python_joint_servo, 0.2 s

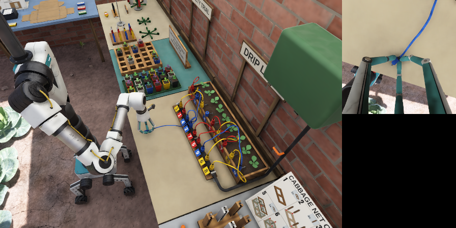R joints 36 33 -66 118 41 -100 157, 452 -96 41, 8 -3 -100, 6 -100 3, 9, tips 0 -16 199, 7 5 198, -7 5 199. Torso joints 427. Base. Camera 476 -849 1156, 10 61 -79, 98 -18 -1
arm.servo_j([0.623, 0.584, -1.150, 2.067, 0.714, -1.746, 2.734])
arm.gripper.move(0.009)
arm.move_thumb(0.000, -0.016, 0.199)
arm.move_index(0.007, 0.005, 0.198)
arm.move_middle(-0.007, 0.005, 0.199)
torso.move(0.427)
base.move(0.000, 0.000, 0.000)

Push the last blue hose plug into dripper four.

arm.servo_j([0.668, 0.601, -1.138, 2.115, 0.639, -1.722, 2.700])
arm.gripper.move(0.000)
arm.move_thumb(0.000, 0.001, 0.193)
arm.move_index(-0.003, -0.006, 0.193)
arm.move_middle(0.004, -0.008, 0.193)
